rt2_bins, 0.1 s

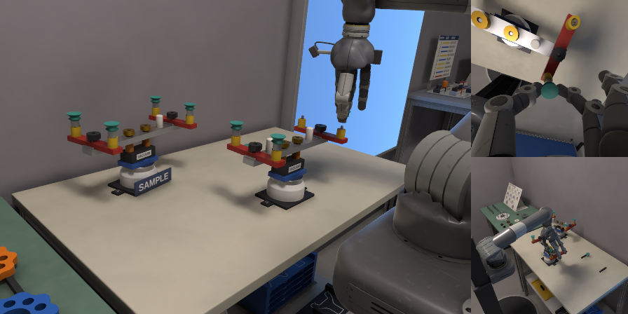R 390 -242 217, 2 -6 -100, 34 -94 6, 19, tips 0 -23 175, 30 94 177, 0 20 177, -30 94 176. Base. Camera -74 634 428, 64 -68 -34, -71 -70 6

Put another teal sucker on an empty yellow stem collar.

0 127 128 126 128 128 128 248 128 128 128 128 128 128 128 128 128 128 128 128 128 128 128
